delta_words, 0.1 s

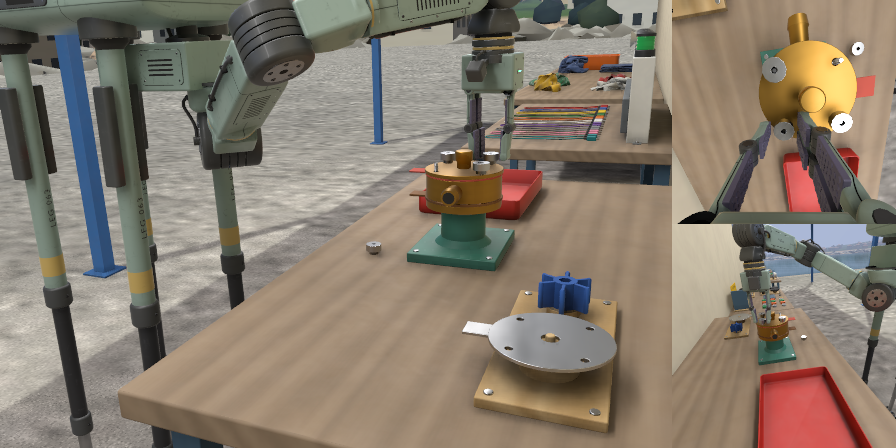R 242 184 1007, 0 100 0, -84 0 55, 33. Base. Camera 350, -1 29 96, 100 5 0

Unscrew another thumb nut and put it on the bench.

R right 0 ccw 3 close 13 B500500500
